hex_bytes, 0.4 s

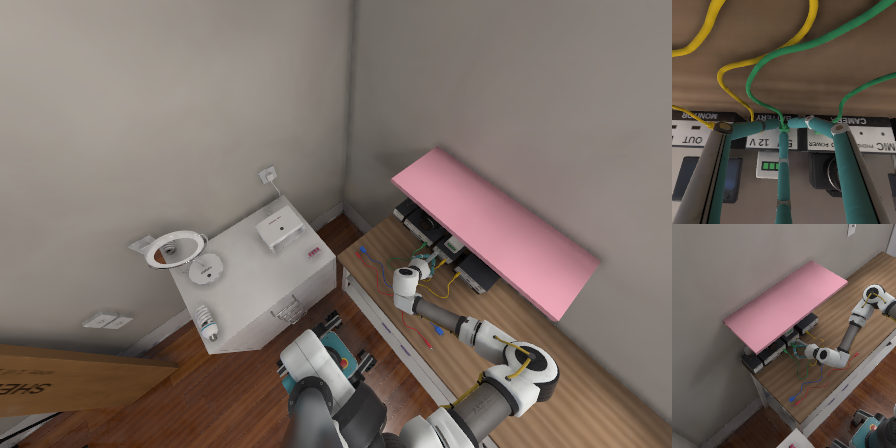R 427 961 336, 65 57 50, -33 -38 86, 14, tips 0 -14 199, 12 7 199, -12 6 200. Base. Camera 1759, 0 88 47, 100 0 0

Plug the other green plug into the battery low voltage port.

800800800800800800FFF80086D7FC7947CA7EA800800800800800800
